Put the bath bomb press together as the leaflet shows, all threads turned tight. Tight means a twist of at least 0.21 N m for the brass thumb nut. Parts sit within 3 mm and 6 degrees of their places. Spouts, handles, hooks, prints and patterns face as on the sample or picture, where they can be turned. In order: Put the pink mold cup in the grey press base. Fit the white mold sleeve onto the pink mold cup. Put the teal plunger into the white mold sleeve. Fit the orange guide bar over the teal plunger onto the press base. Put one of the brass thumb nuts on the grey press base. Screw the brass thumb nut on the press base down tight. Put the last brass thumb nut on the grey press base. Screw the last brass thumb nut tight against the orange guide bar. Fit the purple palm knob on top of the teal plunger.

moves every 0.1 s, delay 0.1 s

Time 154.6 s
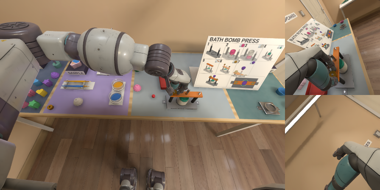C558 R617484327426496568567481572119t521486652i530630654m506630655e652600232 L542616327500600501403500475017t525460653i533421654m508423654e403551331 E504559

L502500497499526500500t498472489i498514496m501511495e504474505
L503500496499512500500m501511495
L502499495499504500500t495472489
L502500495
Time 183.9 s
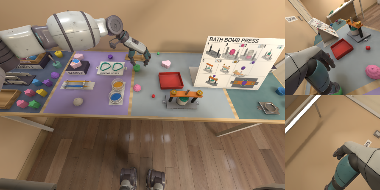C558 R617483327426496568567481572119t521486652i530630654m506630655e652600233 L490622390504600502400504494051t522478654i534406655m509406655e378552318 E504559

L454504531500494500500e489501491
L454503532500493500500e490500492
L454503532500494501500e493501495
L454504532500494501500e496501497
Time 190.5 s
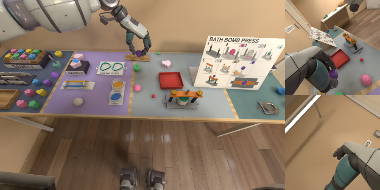C558 R617483327426496568567481572119t521486652i530630654m506630655e652600233 L499593374500600500400500508028t522464652i533416654m508415654e379538320 E504559

L543490465500507500500e520495513
L543491465500507499500e523495514
L543492464499507499500e526496515
L543494465499507500500e527496515
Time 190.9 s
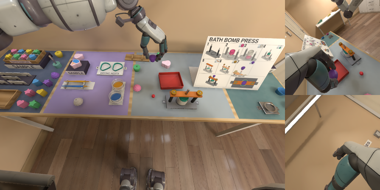C558 R617484327426496568567481572119t521486652i530630654m506630655e652600233 L517589360500600500402500518028t522464652i533416654m508415654e388535326 E504559

L544495465500507500500e530496516
L544497465500507499500e531497515
L543500464499507499500e534499515
L543500465500507500500t501472490e536499514
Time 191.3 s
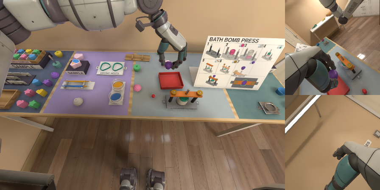C558 R617483327426496568567481572119t521486652i530630654m506630655e652600233 L536587345500600500404500528028t522464652i533416654m508415654e402534333 E504559

L543506464500508500500e540503514
L543510466500509499500e542505513
L539521469499509499500e539512511
L532526474500508499500
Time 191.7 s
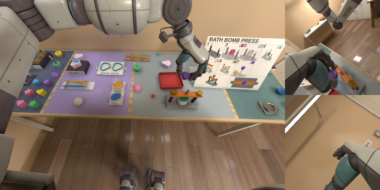C558 R617484327426496568567481572119t521486652i530630654m506630655e652600233 L554592331500600500408500540028t521464652i533416654m508415654e419535338 E504559

L519527483500505500500
L508521493
L501511499
L499504500500500499500
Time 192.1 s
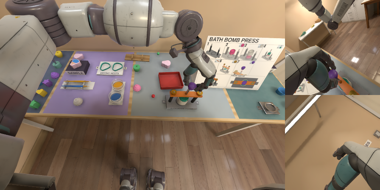C558 R617483327426496568567481572119t521486652i530630654m506630655e652600233 L559601326499600500410500544028t521464652i533416654m508415654e425541339 E504559

hold
hold
L500503502499500499500
L500506504498500499500
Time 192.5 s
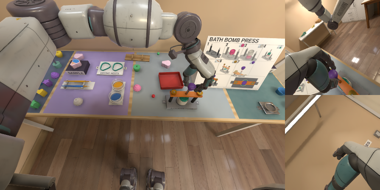C558 R617484327426496568567481572119t521486652i530630654m506630655e652600233 L559601327501600500410501544028t521464652i533416654m508415654e424542339 E504559

L499507504498500499500
L500506502
L500506500
L500505500
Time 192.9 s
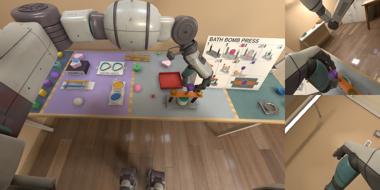C558 R617483327426496568567481572119t521486652i530630654m506630655e652600233 L559604328501600498410502544028t521464652i533416654m508415654e424545339 E504559

L500506500e500500500
L500507500
L500509500
L500511500
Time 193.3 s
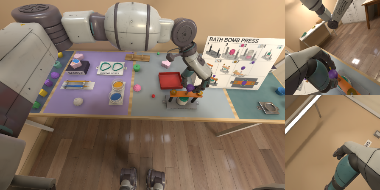C558 R617483327426496568567481572119t521486652i530630654m506630655e652600233 L559606328502600498410502544028t521464652i533416654m508415654e424545339 E504559

L500512500
L500514501
L500515501
L500514500
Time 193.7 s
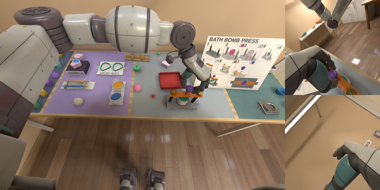C558 R617484327426496568567481572119t521486652i530630654m506630655e652600233 L559608328502600498410503544028t521464652i533416654m508415654e424547339 E504559

L500513500t503472491
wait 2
L500508501
L500503501
L500499500
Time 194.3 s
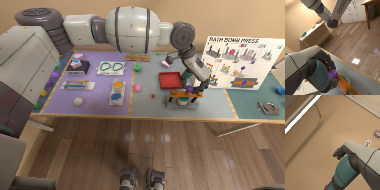C558 R617484327426496568567481572119t521486652i530630654m506630655e652600233 L559608328502600498410503544028t521464652i533416654m508415654e424547339 E504559

L500495500e500494500
L500495500e500494500
Le500496500
hold
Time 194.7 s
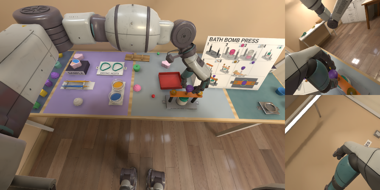C558 R617484327426496568567481572119t521486652i530630654m506630655e652600233 L559607328501600498410502544028t521464652i533416654m508415654e424546339 E504559

hold
hold
L500501500t502483495i499509498m500509497
L500503500t500497500i500501500m500502500
Lt500501500i500499500m500499500
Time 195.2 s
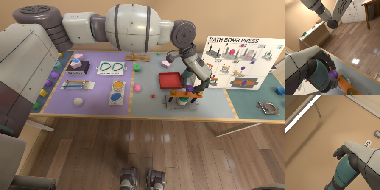C558 R617484327426496568567481572119t521486652i530630654m506630655e652600233 L559607328501600498410502544029t522465652i533415654m508415654e424546339 E504559

hold
Lt500500499i500499500m500499500
Li500499500m500499500
Lt500503500i500496500m500496500
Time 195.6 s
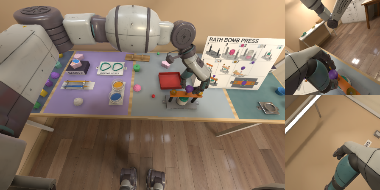C558 R617484327426496568567481572119t521486652i530630654m506630655e652600233 L559607328501600498410502544033t521467653i534414654m508413655e424546339 E504559

Lt500510501i500491500m500491500
L500496500t500514501i500490500m500490500
L500490500t500510500i500494500m501494500
L500481500t500505500m501499500
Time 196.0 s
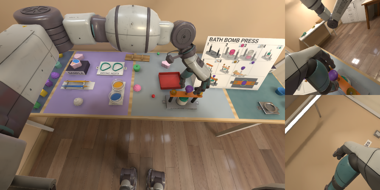C558 R617484327426496568567481572119t521486652i530630654m506630655e652600233 L559606328501600498410502544053t521477653i534405655m508404655e424545339 E504559

L499474500t500501500e499486501
L498474504497496500500e495486500
L496479510493492500500e491492499
L493488517491488500500
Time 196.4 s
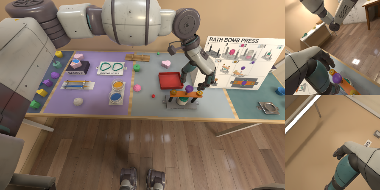C558 R617484327426496568567481572119t521486652i530630654m506630655e652600233 L558596329502600495409503540055t521480653i534404655m509404655e422540339 E504559

L491495522490486500500
L490500525490486499500
L490502525490486499500
L489504526490486500500e484508495
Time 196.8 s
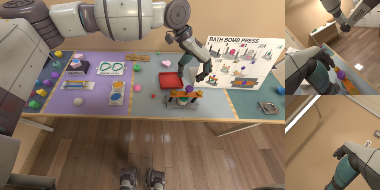C558 R617483327426496568567481572119t521486652i530630654m506630655e652600233 L555594337505598482403509521055t521480653i534404655m509404655e416543337 E504559

L489506527490486500500e486506495
L488507528490485500500
L488508528490485500500
L488510528490486500500
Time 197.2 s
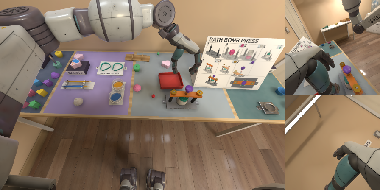C558 R617484327426496568567481572119t521486652i530630654m506630655e652600233 L550596348510594469401510499055t521480653i534404655m509404655e410547335 E504559

L487510528490486499500
L488511527490486499500e488508495
L488512527490485500500
L488512527490485500500
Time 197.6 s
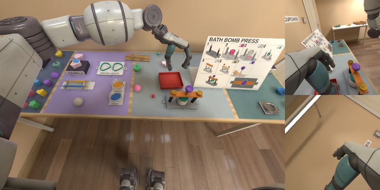C558 R617484327426496568567481572119t521486652i530630654m506630655e652600233 L545600359519589458403509477055t521480653i534404655m509404655e405551333 E504559

L488513525490486500500
L489515524490486500500
L490517522490486500500e493508496
L491518518491487499500e493507496
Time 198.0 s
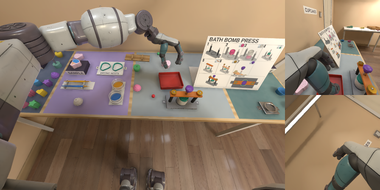C558 R617484327426496568567481572119t521486652i530630654m506630655e652600233 L541606369529581449410504456055t521480653i534404655m509404655e402555331 E504559

L493517514493488500500
L497510508496493500500
L499504502
L500501500
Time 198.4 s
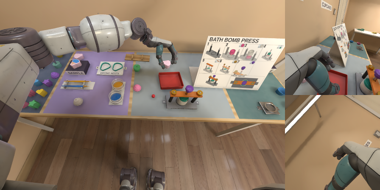C558 R617484327426496568567481572119t521486652i530630654m506630655e652600233 L538611374536576446417500444055t521480653i534404655m509404655e401557330 E504559

hold
hold
hold
hold
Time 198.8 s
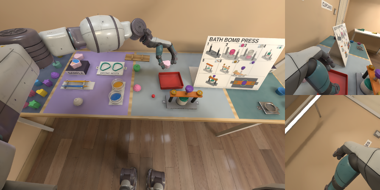C558 R617484327426496568567481572119t521486652i530630654m506630655e652600233 L538611374536577447417500444055t521480653i534404655m509404655e401557330 E504559

hold
hold
hold
hold
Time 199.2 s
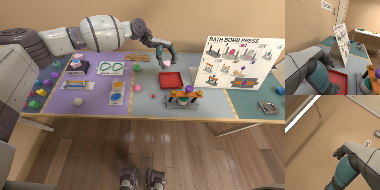C558 R617484327426496568567481572119t521486652i530630654m506630655e652600233 L538611374536577447417500445055t521480653i534404655m509404655e401557330 E504559

done
